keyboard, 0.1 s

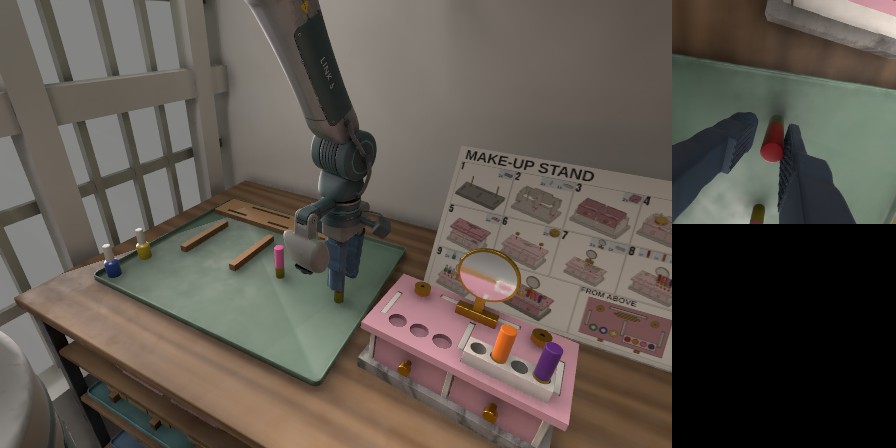R 19 427 543, 0 100 0, -58 0 -82, 27. Base. Camera 483, 2 49 87, 100 -4 0

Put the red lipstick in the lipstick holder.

> x27
